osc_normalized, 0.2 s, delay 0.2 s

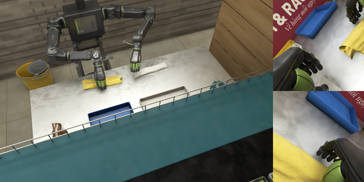R 541 0 876, 0 0 -100, 99 -12 0, 68, tips 15 5 124, 21 88 125, 4 89 125, -13 88 122, -27 86 110. L 524 240 930, 15 -8 -99, -85 49 -17, 33, tips 15 -23 124, 21 -71 125, 4 -71 125, -12 -71 121, -27 -73 110. Base. Camera 1706 -130 2164, -61 20 -77, 34 94 -2

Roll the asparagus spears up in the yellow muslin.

[0.000, 0.000, 0.000, 0.000, 0.000, 0.000, -0.23, 0.003, 0.022, 0.000, 0.000, -0.011, 0.000, 0.000, -0.007, 0.000, 0.000, -0.010, 0.000, -0.002, -0.008, -0.005, 0.000, 0.000, 0.000, 0.000, 0.000, 0.000, 0.30, 0.000, 0.000, 0.000, 0.000, 0.000, 0.000, 0.000, 0.000, 0.000, 0.000, 0.000, 0.000, 0.000, 0.000, 0.000, 0.000, 0.000, 0.000]
